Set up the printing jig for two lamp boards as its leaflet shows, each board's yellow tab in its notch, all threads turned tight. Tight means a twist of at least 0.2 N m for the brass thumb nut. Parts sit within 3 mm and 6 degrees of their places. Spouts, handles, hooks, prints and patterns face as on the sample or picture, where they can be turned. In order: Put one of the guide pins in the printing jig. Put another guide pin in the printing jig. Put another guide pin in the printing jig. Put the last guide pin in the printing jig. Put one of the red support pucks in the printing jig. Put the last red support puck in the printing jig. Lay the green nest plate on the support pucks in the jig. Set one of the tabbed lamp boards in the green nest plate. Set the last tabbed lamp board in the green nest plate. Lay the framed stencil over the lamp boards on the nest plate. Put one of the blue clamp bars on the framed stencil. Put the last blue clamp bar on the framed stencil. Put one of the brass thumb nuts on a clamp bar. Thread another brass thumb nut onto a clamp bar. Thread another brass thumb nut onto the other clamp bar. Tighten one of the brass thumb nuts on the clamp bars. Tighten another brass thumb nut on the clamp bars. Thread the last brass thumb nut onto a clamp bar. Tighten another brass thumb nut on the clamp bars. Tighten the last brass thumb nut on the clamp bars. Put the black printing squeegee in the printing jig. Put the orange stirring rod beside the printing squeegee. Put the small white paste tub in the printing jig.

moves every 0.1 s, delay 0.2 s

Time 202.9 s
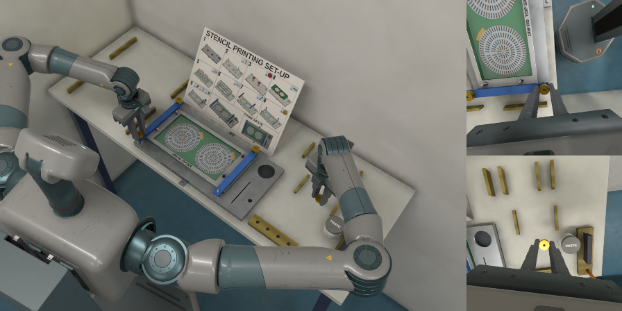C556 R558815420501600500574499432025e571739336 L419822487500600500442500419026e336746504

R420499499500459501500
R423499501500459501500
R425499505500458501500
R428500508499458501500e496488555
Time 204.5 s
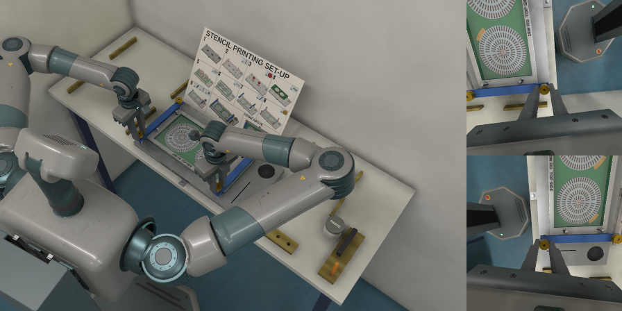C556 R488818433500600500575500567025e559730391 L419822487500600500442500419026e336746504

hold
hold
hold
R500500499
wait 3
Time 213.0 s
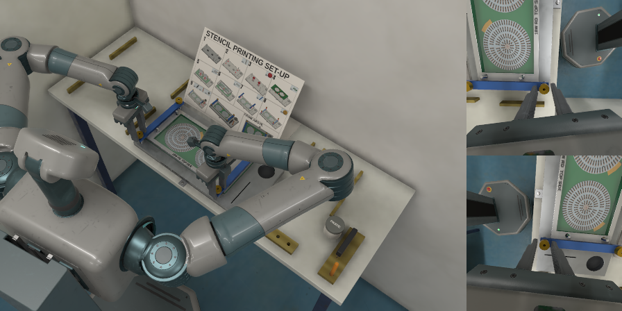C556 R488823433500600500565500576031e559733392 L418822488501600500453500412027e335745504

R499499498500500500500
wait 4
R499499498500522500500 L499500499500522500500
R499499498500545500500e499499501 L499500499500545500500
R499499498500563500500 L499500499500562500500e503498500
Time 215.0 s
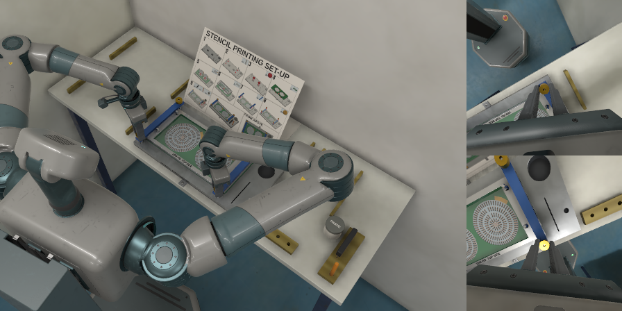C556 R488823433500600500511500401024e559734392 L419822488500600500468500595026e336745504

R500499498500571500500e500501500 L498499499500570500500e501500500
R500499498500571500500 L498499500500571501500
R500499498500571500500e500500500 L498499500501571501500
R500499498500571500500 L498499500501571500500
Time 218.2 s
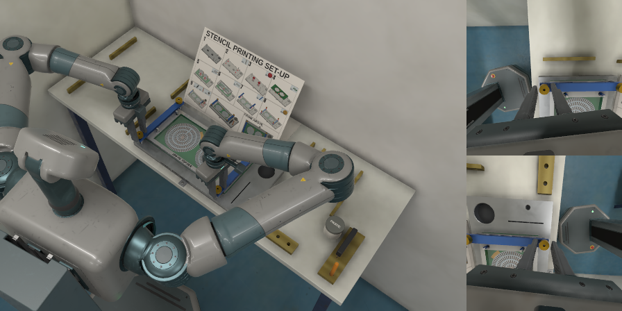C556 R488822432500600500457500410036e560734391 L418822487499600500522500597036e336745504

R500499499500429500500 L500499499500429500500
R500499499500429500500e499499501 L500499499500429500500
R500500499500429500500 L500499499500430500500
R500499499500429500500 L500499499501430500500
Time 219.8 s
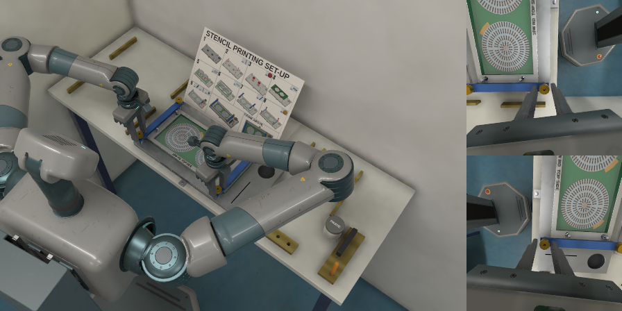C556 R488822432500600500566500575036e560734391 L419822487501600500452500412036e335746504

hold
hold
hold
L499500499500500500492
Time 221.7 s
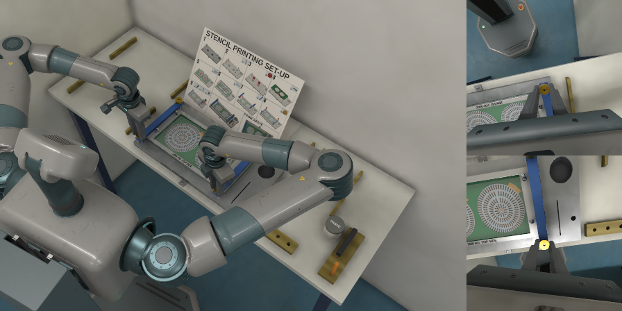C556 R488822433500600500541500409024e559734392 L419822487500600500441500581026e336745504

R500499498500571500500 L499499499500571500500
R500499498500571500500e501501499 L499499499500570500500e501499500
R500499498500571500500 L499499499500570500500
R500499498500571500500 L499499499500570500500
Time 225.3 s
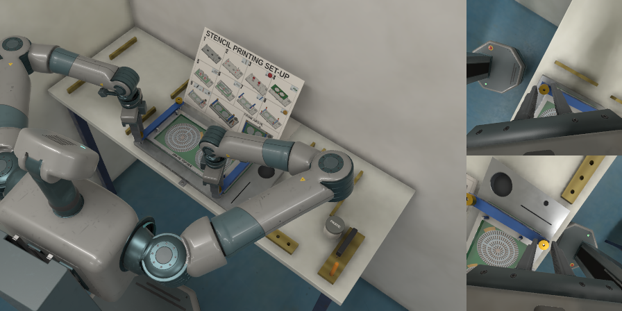C556 R488822432500600500506500400036e560734391 L419822488500600499472501596036e336745504

R500499499500429500500e499500501 L500499499500430500500e501500499
R499500499500429500500 L500499499500430500500
R499499499500429500500e499498501 L500499499500429500500
R499499499500429500500 L499500499500429500500
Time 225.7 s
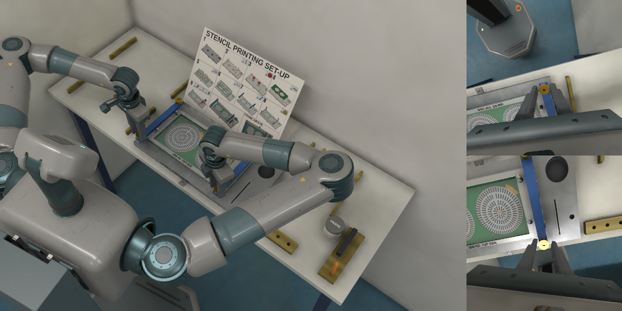C556 R488822432500600500570500429036e560734391 L419822488500600499416500555036e336745504

R500499499500429500500e500498500 L499500499500429500500
R500500499500429500500 L499499499500429500500
R500500500500429500500 L500499499500429500500e503499500
R500499499500430500500 L500499499500429501500
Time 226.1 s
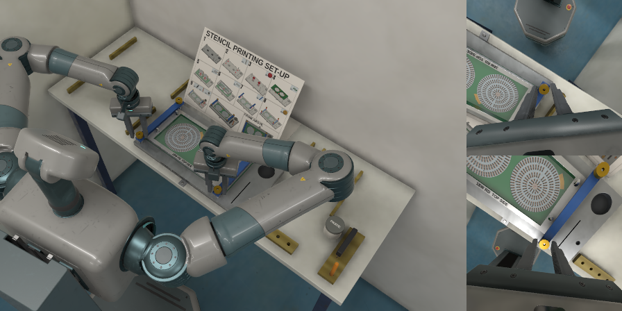C556 R488822432500600500599500513036e560734391 L419822488501600499406501466036e335746504

R500499499500433500500e499498501 L500499499500433501500
R500499499501452500500 L500499499500452500500
L500499499500474500500
hold
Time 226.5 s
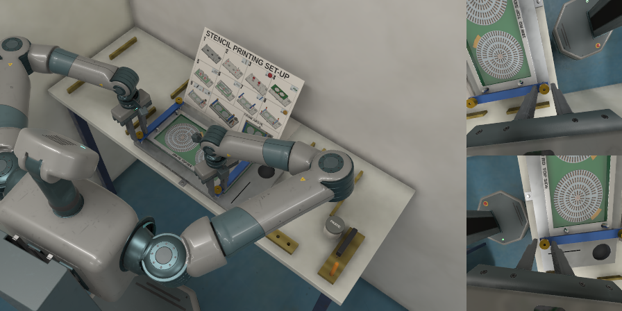C556 R488822432499600500569500573036e559733391 L419822488500600500449500414036e336746504

R499499499500497499482 L499499499500498500483
hold
hold
hold
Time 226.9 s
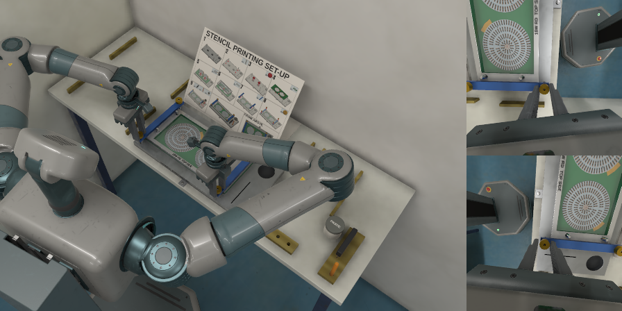C556 R488822433500600500565500576025e559733392 L419822488500600500452500412026e335746504

L499499499500500500493
hold
R499499499500501500504
hold
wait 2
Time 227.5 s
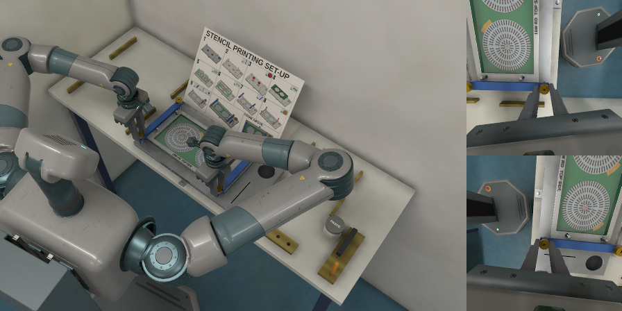C556 R488822433500600500566500575025e559733392 L419822488500600500452500412026e335746504

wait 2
R499499498500522500500 L500499499500522500500
R499499498500545500500 L499499499500545500500e503498500
R499499498500562500500e502503499 L499499499500563500500
R499499498500568500500 L499499499500568500500
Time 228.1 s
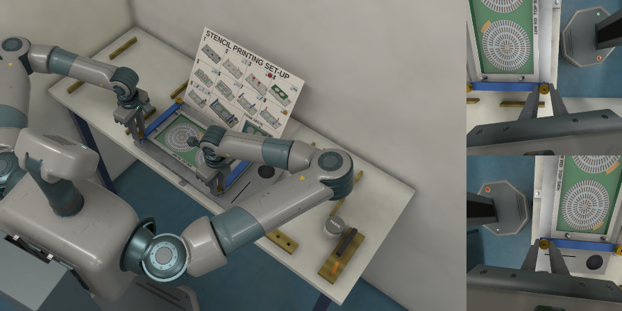C556 R488822433500600500574500567024e559733392 L419822488500600500442500418026e336746504

R499499499500570500500e500499501 L499499499500570500500
R499499499500570500500 L499499499500570500500
R500499499500571500500 L499499499500570500500
R500499499500570500500e501501499 L499499499500570500500
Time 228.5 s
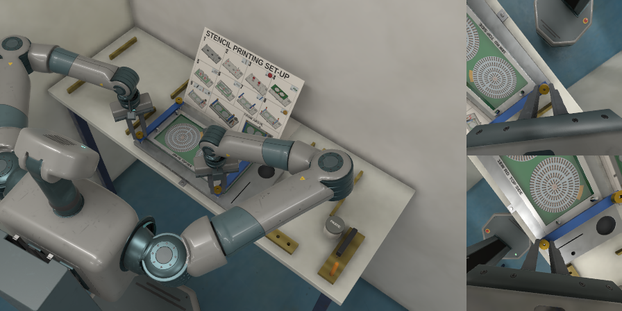C556 R488822433500600500600500496024e559733392 L419822488500600499402500482026e336745504

R500499499500571500504 L499499499500571500500
R500499498500570500500 L499499499500571500500e502498500
R500499498500571500500e501502499 L499499499500571500500
R500499498500571500500 L499499499500570500500
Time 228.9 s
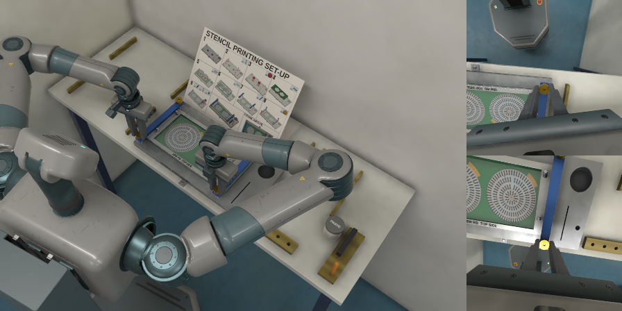C556 R488822433500600500558500419024e559734392 L419822488500600500426500567026e336745504

R500499498500571500500e500499500 L499499499500570500500
R500499498500570500500 L499499499500570500500
R500499498500570500500 L499499499500570500500
R500499498500570500500e499500500 L499499499500571500500
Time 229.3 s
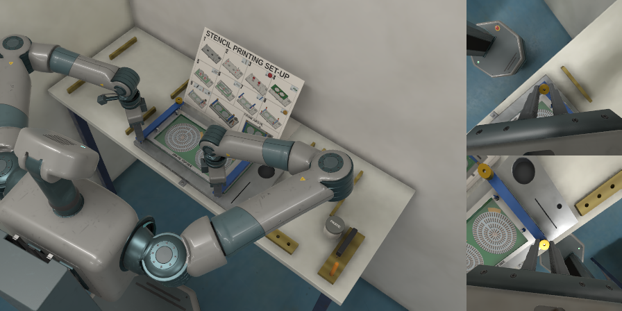C556 R488822433500600500491500400024e559734392 L419822488499600500487500599026e336744504

R500499498500571499500 L499499499500571500500
R500499498500571499500 L499499499500571500500e501499500
R500499497500571500500 L499499499500570500500
R500499497500570500500 L499499499500570500500
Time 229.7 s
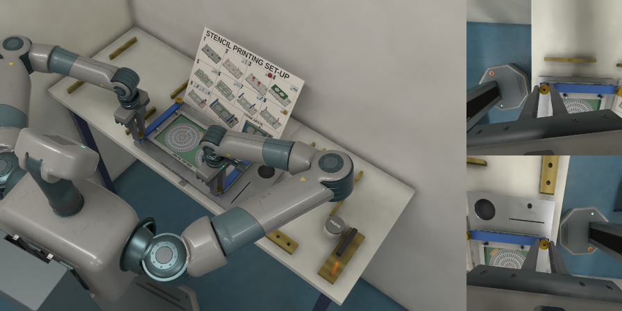C556 R488822433500600500421500438024e559734392 L419822488500600500563500577026e336745504

R500499497500570500500e499500500 L499499499500570500500
R500499497499570500500 L499499499500570500500e501499500
R500499497499571500500 L499499499500571500500
R499499497499571500500 L499499499500571500500
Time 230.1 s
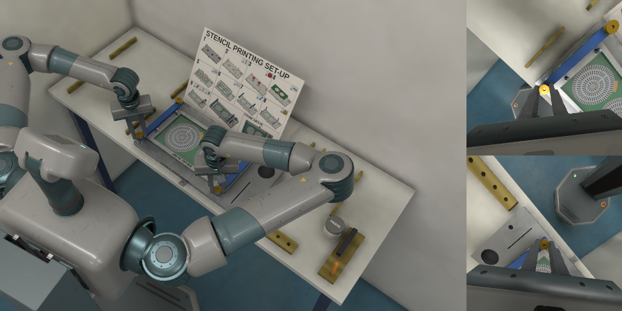C556 R488822433500600500401500514024e560734391 L419822487500600500600500508026e336745504

R499499497499571500500 L499499499500571500500
R499499497499570500500e500503500 L499498499500570500500e501499501
R499499497500570500500 L499498499501570500500
R499499498500567500512e500500500 L500498499501567500510
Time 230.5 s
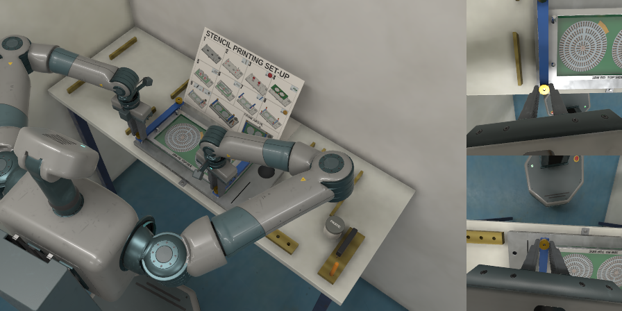C556 R488822433500600500443500582024e560735391 L419823487500600500574500432026e336745504

R499499498500549500500 L500498499500549500500
R499499498500524500500 L500499499500525500500
R500500499500489500500 L500500500500489500500
R500500499500459500500e500500500 L500500500500459500500e502499500
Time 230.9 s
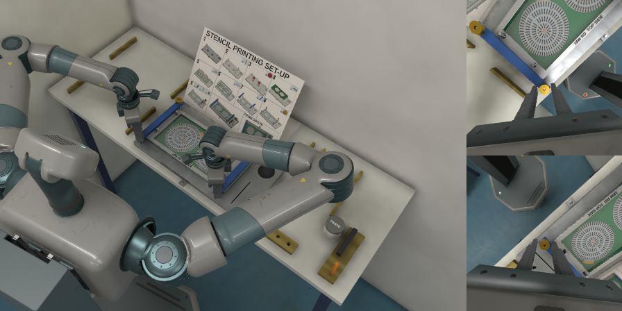C556 R488822432500600500510500600036e560735391 L419822487500600500512500401036e336745504

R500499499500440500500 L500499500500440500500
R500499499500432500500 L500499499500432500500
R499499499500430500500e499498501 L499499499500430500500
R500499499500429500500 L499499499500429500500
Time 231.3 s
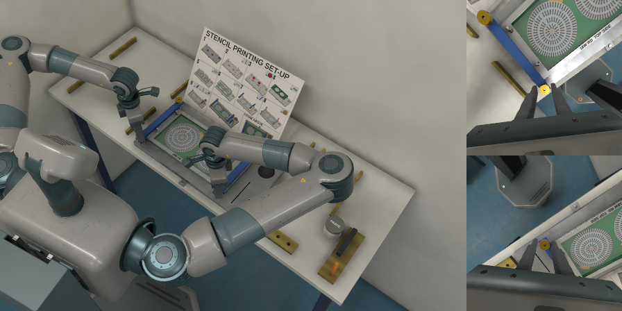C556 R488822432500600500456500590036e560735391 L419822488500600500563500422036e336744504

R500499499500429500500 L499499499500429500500e503498500
R500499499500429500500 L500499499500429500500
R499499499500430500500e500501501 L500499499500429500500
R499499499500430500500 L500499499500429500500
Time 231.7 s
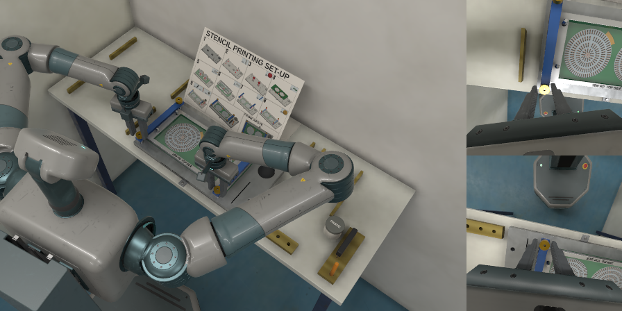C556 R488822432500600500408500539036e560735391 L419822488500600500598500482036e336744504

R499499500500429500500e500500501 L499499499500429500500
R500500500500429500500 L499500499500429500500
R500500499500429500500e500498500 L499499499500429500500
R500499499500429500500 L500499499500430500500
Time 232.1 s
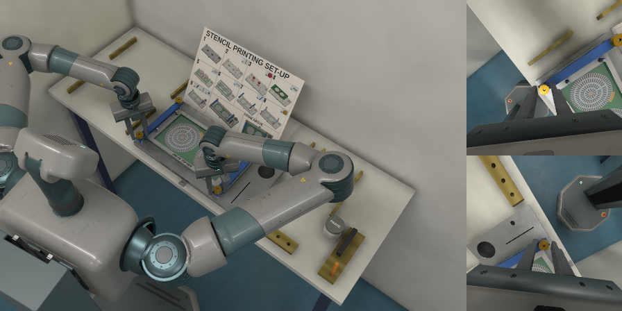C556 R488822432500600500409500459036e560735391 L419822488500600500580500560036e336745504

R499499499500429500500 L500499499500430500500e503499500
R499499499500429500500 L500499499500429500500
R499499499500429500500e499498501 L500499499500429500500
R500499499500429500500 L500499499500429500500
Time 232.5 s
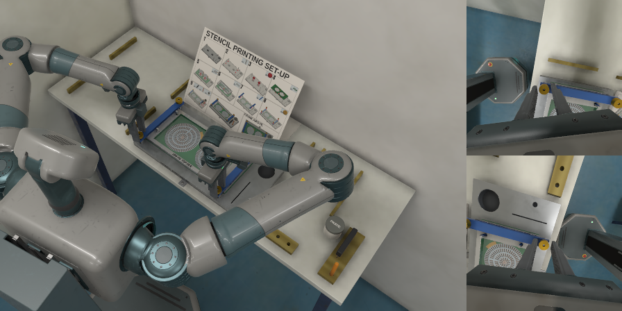C556 R488822432500600500467500406036e560734392 L419822488500600500512501599036e336745504

R500499499500429500500 L500499498500429500500e502501500
R500499499500430500500 L499499499500429500500
R500499499500430500500e499498501 L499499499500429500500
R500500499500430500500 L500499499500430500500
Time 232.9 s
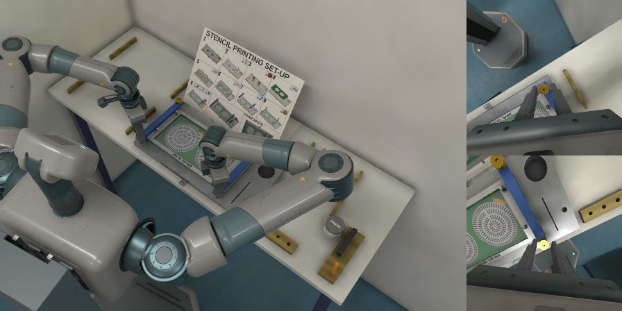C556 R488822432500600500555500417036e560734391 L419822488500600499428501569036e336745504

R499499499500429500500 L500499499500430500500e501500500
R499500499500429500500e498499502 L500499499500429501500
R500499499500429500500 L500499499500429501500
R500499499500429500500 L500499499500429500500
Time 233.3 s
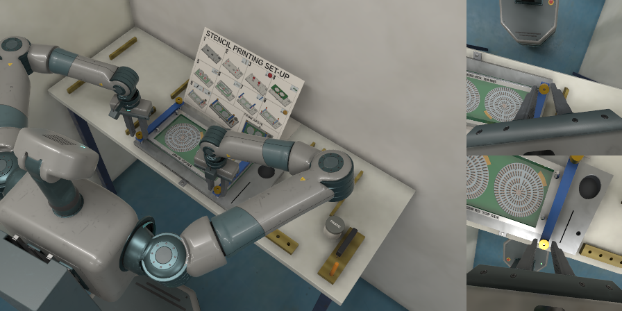C556 R488822432500600500599500483036e559734391 L419822488501600499400500495036e335745504

R500499499500429500500e499498501 L500500499501429500500
R499499499500433500500 L499500499500433500500
R499499500501452500500 L499499499500452500500e502499500
R499499499501474500500 L499499499500474500500
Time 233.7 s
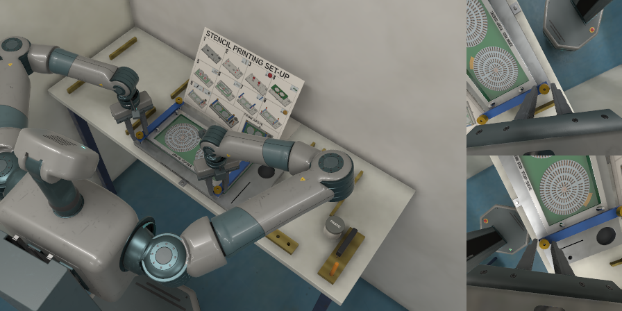C556 R488822432500600500586500552036e559733391 L419822488501600500428500431036e335746504

R500500499
R500500499500497500482 L500499499500498500483
hold
L500499499500500500500
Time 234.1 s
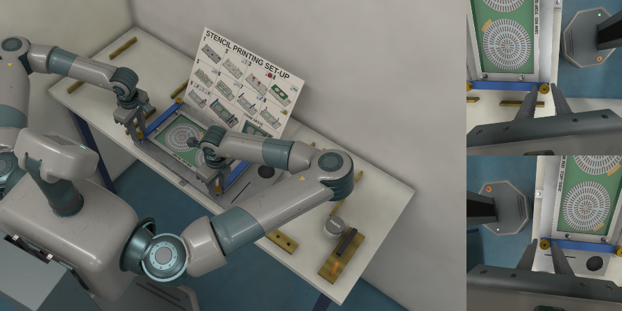C556 R488822432500600500565500576036e559733391 L419822488501600500454500411036e335746504

hold
hold
L500499499500500500493
L500499499500500500504
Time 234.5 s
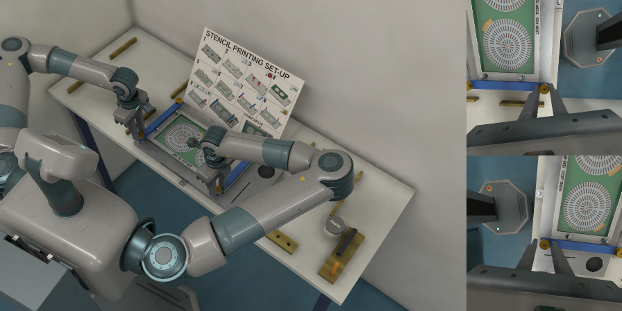C556 R488823433500600500564500577025e559733391 L419822488501600500454500411025e335745504

hold
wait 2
R499499498500523500490 L500499499500522500490
R499499498500545500500e499500501 L500499499500545500500
R499499498500563500500 L500499499500562500500
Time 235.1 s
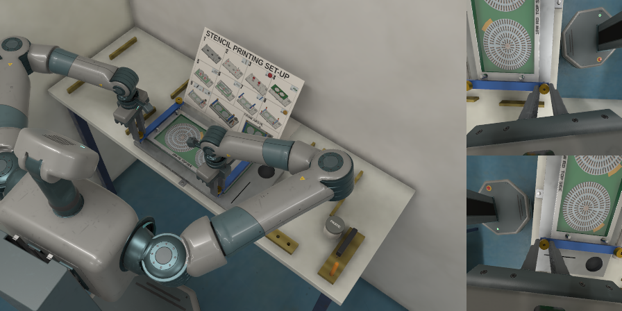C556 R488823433500600500568500573024e559733391 L419822488501600500449500414025e336746504

R499499498500568500500 L500499499500568500500e503498500
R499499498500570500500e500501501 L500499499500570500500
R500499498500571500500 L499499499500570500500
R500499499500571500500 L499499499500570500500
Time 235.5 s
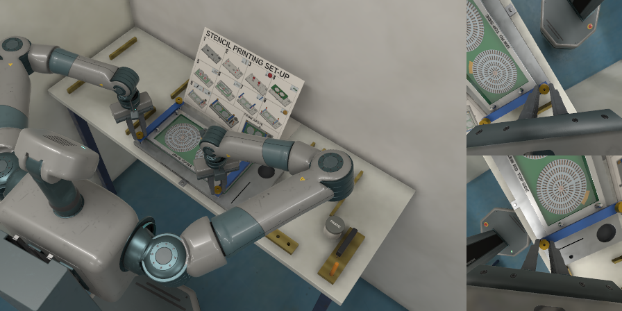C556 R488823433500600500600500509024e559734391 L419822488500600499404500471025e336745504

R500499498500571500500e501501500 L499499499500570500500
R500499498500571500500 L499499499500570500500
R500499498500571500500e500499500 L499499499500570500500
R500499498500571500500 L499499499500570500500
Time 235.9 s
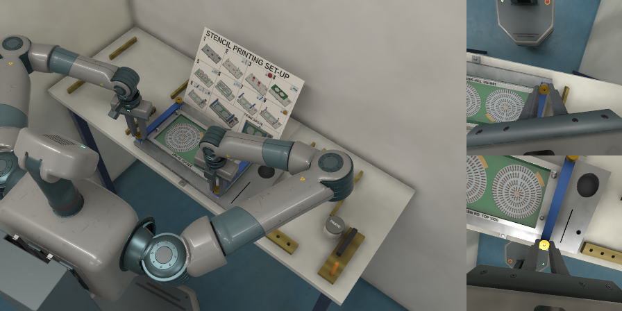C556 R488823433500600500575500434024e559734392 L419822488500600499413500549025e336745504

R500499498500571500500 L499499499500570500500
R500498498500570500500e501501499 L499499499500570500500e501500500
R500498498500570500500 L499499499500570500500
R500498498500571500500e500499500 L499499499500571500500
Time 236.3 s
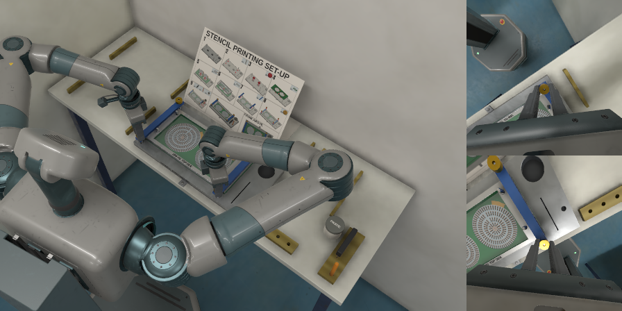C556 R488823433500600500503500400024e559734392 L419822487499600500475500597024e336745504

R500498498500569500500 L499499499500568500500
R500498498500557500500 L499499499500556500500
R500498498500543500500 L499499499500542500500
R500498497500532500500e500499499 L499499499500532500500e501498501
